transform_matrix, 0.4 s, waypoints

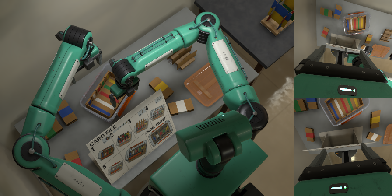R 509 -46 371, 0 1 -100, 0 -100 -1, 110. L 603 53 581, 0 0 -100, 0 -100 0, 110. Base. Camera 10 345 1749, 28 -30 -91, -68 -74 3
right matrix: 1.000 -0.003 -0.003 0.509 -0.003 -1.000 0.010 -0.046 -0.003 -0.010 -1.000 0.371; gripper: 0.110
left matrix: 1.000 0.001 -0.002 0.603 0.001 -1.000 -0.001 0.053 -0.002 0.001 -1.000 0.581; gripper: 0.110
base: 0.000 0.000 0.000

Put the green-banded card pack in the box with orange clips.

right matrix: 1.000 -0.003 -0.004 0.509 -0.003 -1.000 0.012 -0.047 -0.004 -0.012 -1.000 0.371
left matrix: 1.000 0.001 -0.002 0.604 0.001 -1.000 0.001 0.051 -0.002 -0.001 -1.000 0.581
base: 0.047 -0.097 0.075
